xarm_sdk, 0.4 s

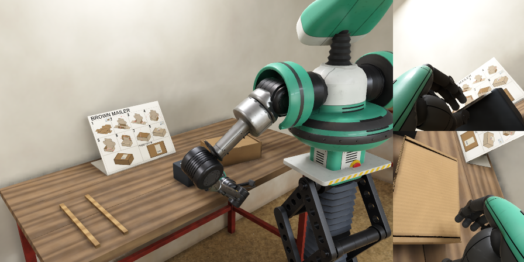R 599 -84 1010, -1 -11 -99, 45 89 -10, 59, tips 15 10 124, 21 84 125, 4 84 125, -12 85 122, -27 87 109. L 382 283 927, 90 22 -38, -37 -8 -93, 7, tips 15 -36 124, 21 -60 125, 4 -57 125, -13 -55 122, -28 -57 110. Base. Camera -772 829 1559, 86 -39 -34, -42 -91 -3
right.set_servo_cartesian([599.2, -84.0, 1010.0, -174.1, 2.6, 153.2])
right.set_gripper_position(527)
right.move_thumb(14.8, 9.7, 124.2)
right.move_index(21.3, 84.5, 125.4)
right.move_middle(3.9, 84.0, 125.2)
right.move_ring(-12.3, 84.7, 121.5)
right.move_little(-27.2, 86.6, 109.3)
left.set_servo_cartesian([382.3, 283.1, 927.0, -112.2, 0.3, -76.5])
left.set_gripper_position(65)
left.move_thumb(15.1, -36.2, 124.4)
left.move_index(21.2, -60.2, 125.0)
left.move_middle(3.9, -57.1, 125.3)
left.move_ring(-12.7, -55.3, 121.9)
left.move_little(-28.0, -57.1, 109.7)
base.move(0.0, 0.0, 0.0)

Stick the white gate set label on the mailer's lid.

right.set_servo_cartesian([599.1, -84.2, 1010.0, -174.1, 2.6, 153.2])
right.move_thumb(15.0, 9.9, 124.2)
right.move_index(21.2, 84.7, 125.4)
right.move_ring(-12.3, 84.3, 121.6)
right.move_little(-27.1, 86.5, 109.3)
left.set_servo_cartesian([382.4, 283.0, 927.0, -112.2, 0.3, -76.5])
left.set_gripper_position(0)
left.move_thumb(15.2, -43.4, 124.5)
left.move_index(21.2, -53.6, 125.1)
left.move_middle(3.9, -54.5, 124.6)
left.move_ring(-11.9, -52.5, 121.5)
left.move_little(-28.0, -52.9, 109.7)
base.move(-0.2, -0.1, 0.0)
